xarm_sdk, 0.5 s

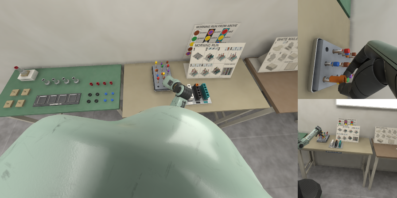R 586 75 142, 63 -13 -77, 21 98 1, 6, tips 20 38 149, 21 73 150, 8 53 80, -14 50 71. Base. Camera 85 26 853, 39 19 -90, 44 -90 0
arm.set_servo_cartesian([586.5, 74.5, 142.1, 179.4, 39.8, 167.7])
arm.set_gripper_position(47)
arm.move_thumb(20.3, 37.8, 148.8)
arm.move_index(21.0, 73.4, 150.2)
arm.move_middle(8.3, 53.2, 80.3)
arm.move_ring(-13.5, 50.2, 71.1)
base.move(0.0, 0.0, 0.0)

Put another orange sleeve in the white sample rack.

arm.set_servo_cartesian([595.6, -47.0, 132.1, 179.8, 39.7, 167.6])
arm.set_gripper_position(0)
arm.move_thumb(20.9, 43.5, 147.6)
arm.move_index(21.9, 67.8, 148.5)
arm.move_middle(8.3, 53.1, 79.0)
arm.move_ring(-13.5, 50.2, 70.7)
